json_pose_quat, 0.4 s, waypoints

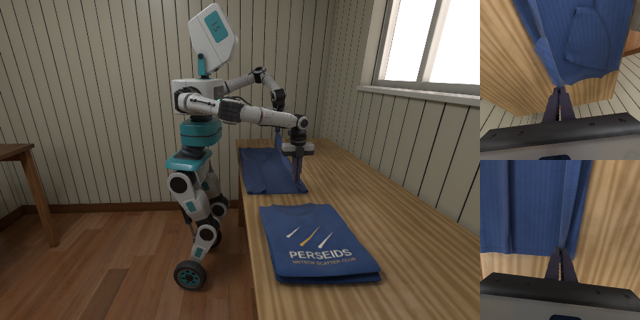R 562 -269 57, 4 1 -100, 98 19 4, 5. L 461 207 169, 1 51 -86, -100 -4 -3, 5. Base. Camera 478 -1264 507, -16 92 -35, 99 17 0
{"right": {"position": [0.562, -0.269, 0.057], "rotation": [0.011, 0.637, 0.770, 0.017], "gripper": 0.005}, "left": {"position": [0.461, 0.207, 0.169], "rotation": [0.193, -0.699, 0.665, 0.180], "gripper": 0.005}, "base": [0.000, 0.000, 0.000]}

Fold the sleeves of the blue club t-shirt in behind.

{"right": {"position": [0.560, -0.270, 0.054], "rotation": [0.032, 0.634, 0.772, 0.043], "gripper": 0.006}, "left": {"position": [0.436, 0.200, 0.160], "rotation": [0.202, -0.743, 0.612, 0.183], "gripper": 0.007}}
